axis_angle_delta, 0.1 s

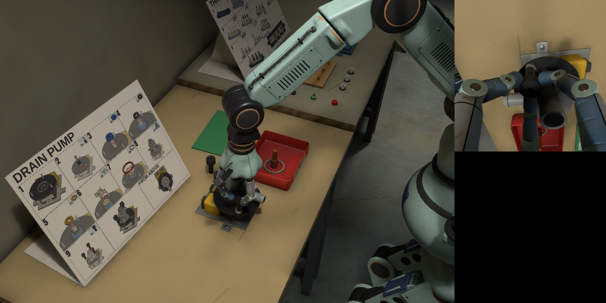R 370 375 111, 0 0 -100, 89 -46 0, 23, tips 0 -19 147, 17 10 147, -18 10 147. Base. Camera -73 1094 976, 42 -63 -65, -83 -56 1

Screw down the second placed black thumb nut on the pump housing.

position: 0.0 0.0 -0.1; gripper: 0.6; thumb: 0.0 1.5 -0.8; index: -1.8 -1.1 -1.2; middle: 1.9 -1.1 -1.1
base: 0.0 0.0 0.0
